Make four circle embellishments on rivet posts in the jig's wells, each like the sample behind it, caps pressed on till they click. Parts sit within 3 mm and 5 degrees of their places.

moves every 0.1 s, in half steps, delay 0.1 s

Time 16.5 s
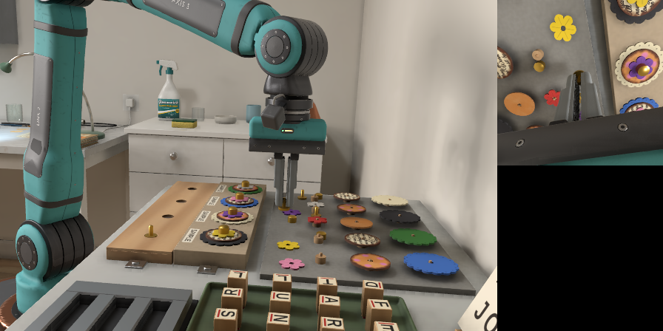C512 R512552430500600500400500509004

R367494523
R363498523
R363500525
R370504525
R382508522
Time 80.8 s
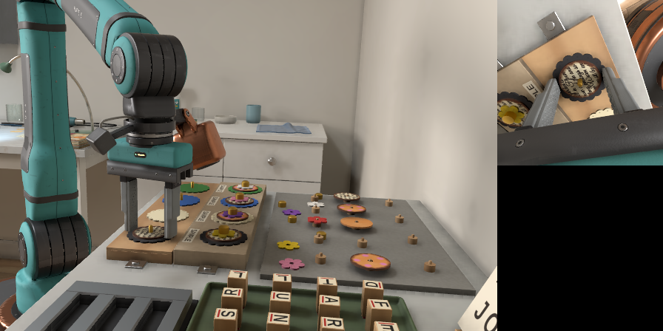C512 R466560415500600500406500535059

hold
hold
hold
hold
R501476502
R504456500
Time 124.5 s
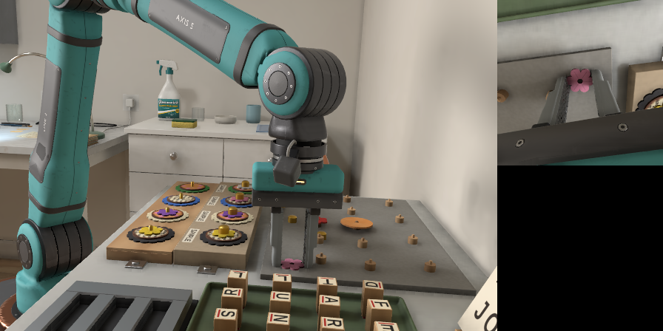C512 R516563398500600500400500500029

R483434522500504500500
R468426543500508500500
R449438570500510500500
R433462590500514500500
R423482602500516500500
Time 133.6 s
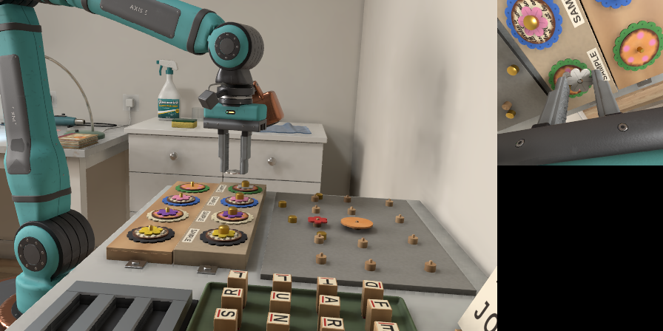C512 R491551478501600500405501533029

R412524518
R434530514498502501500
R462524507
R482512503500502500500
hold
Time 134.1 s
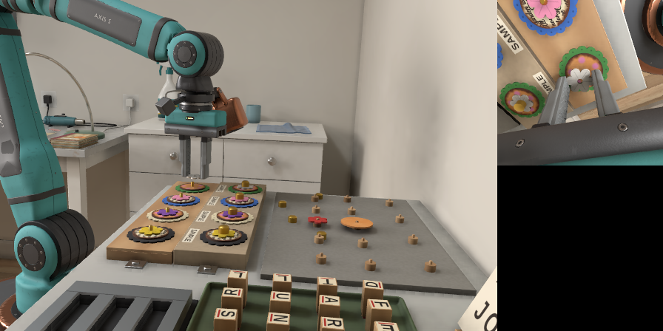C512 R473555482500600500406500534029

R498498501
hold
hold
R498502501
R498506501
R498510501
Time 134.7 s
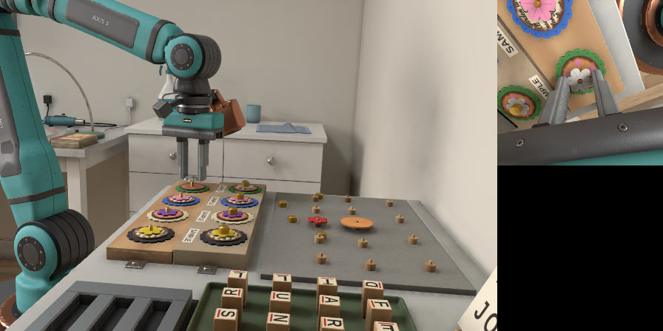C512 R473556482500600500406500535029

R498512501
hold
hold
hold
hold
R498504501
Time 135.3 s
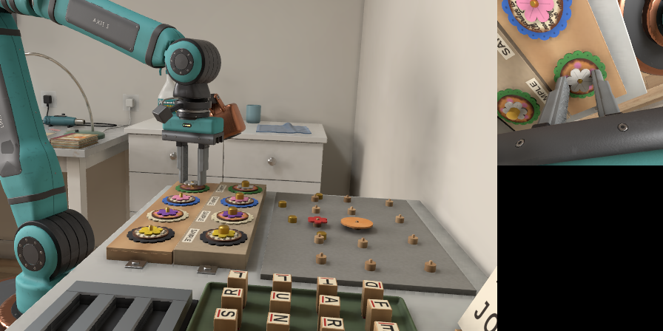C512 R473558482500600500406500535029

R498508501
hold
R498502501500500500510
R498500501500500500508
hold
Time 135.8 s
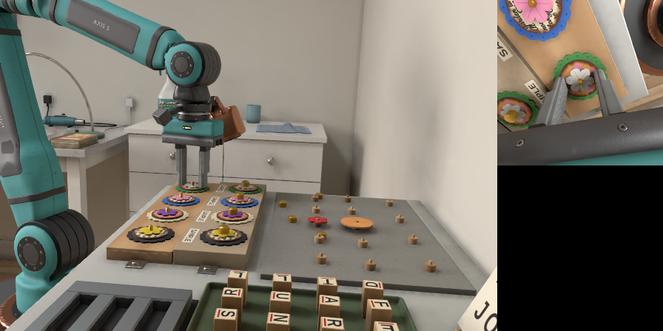C512 R473559482500600500406500535039

hold
hold
hold
R498476501
R501456497
R517448482
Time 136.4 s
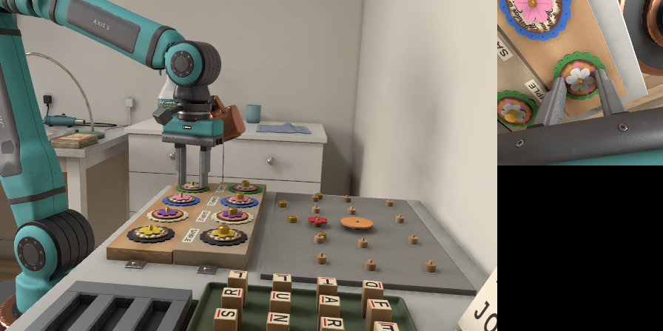C512 R473558482500600500406500535037

R537458463500500500488
R563474438
R582484420
R594490406
R600494399
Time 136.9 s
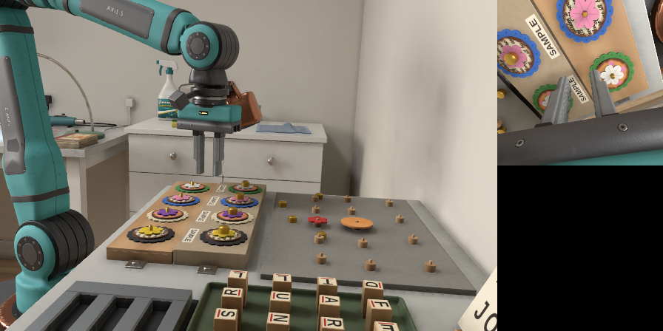C512 R481551473500600501406500535025

R601496397
R601498397
R601498399
R600498399
R600498399
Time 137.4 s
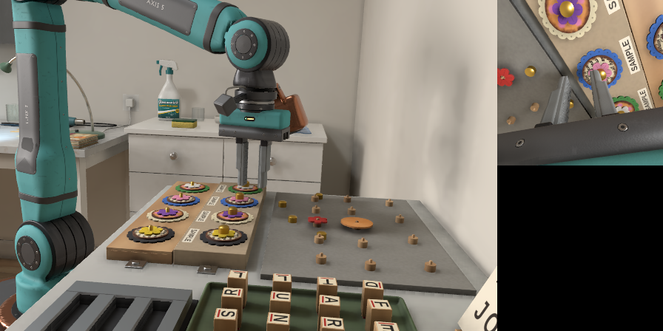C512 R502551452500600501406499535025

R600500399
R596508405
R586516414
R567532432
R549540450
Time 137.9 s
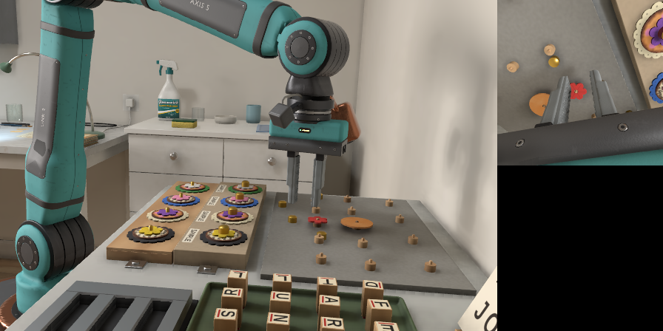C512 R524553430500600501406499535025

R529534471
hold
hold
hold
hold
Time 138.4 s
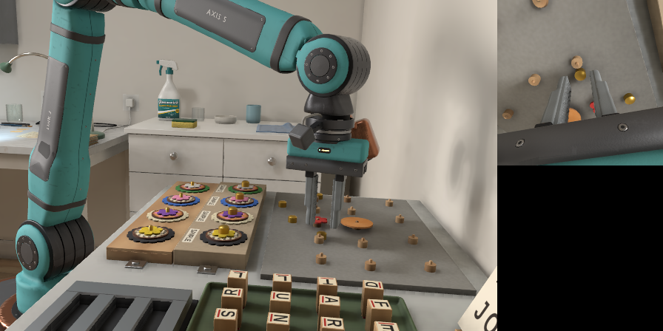C512 R529558424500600501406500535025

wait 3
R499496503
hold
hold
R499514503
R499528503
R499532503
R499522503
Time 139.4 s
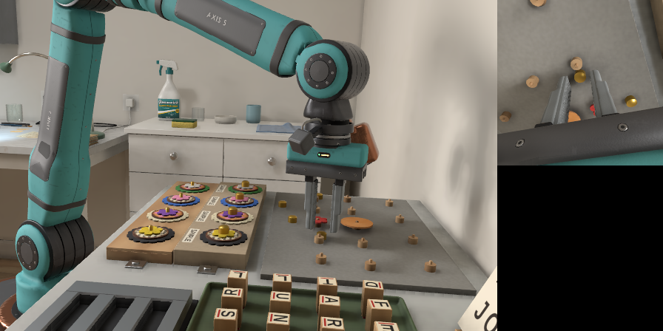C512 R529560425500600500406500535025

hold
hold
hold
R499498503500500500484
hold
hold
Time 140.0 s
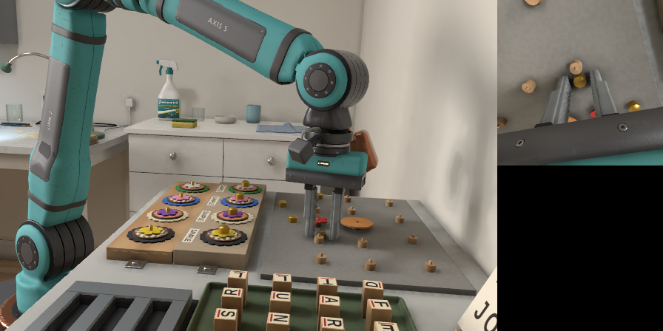C512 R529563425500600500406500535024

hold
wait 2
R498478501
R496458500
R475436497499498498500
R448430493500494500500
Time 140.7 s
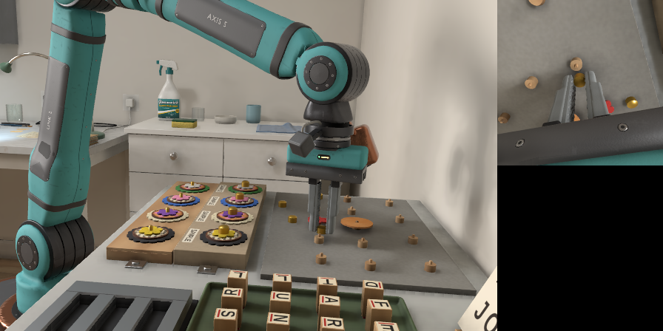C512 R529559425500600500406500535014

R416444489500490500500
R392466483498486501500
R376486481498486501500
R369494480498484501500
R367496480500484500500
